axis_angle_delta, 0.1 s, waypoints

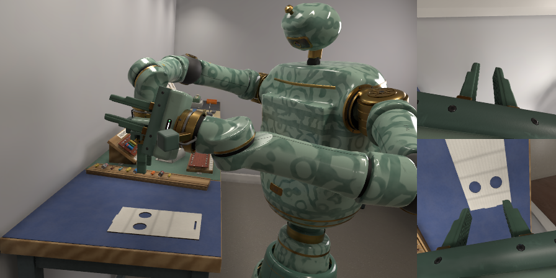R 571 -2 157, 1 0 -100, 47 88 0, 50. L 674 177 324, 74 -66 14, -27 -9 96, 22. Base. Camera 778 732 421, -44 -86 -24, -90 44 8

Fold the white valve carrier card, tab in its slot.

right position: 0.0 -0.1 0.0; rotation: -0.49 0.32 0.81 0.6
left position: -1.3 -2.7 -1.0; rotation: 0.60 -0.73 -0.32 29.8
base: 0.0 0.1 0.0
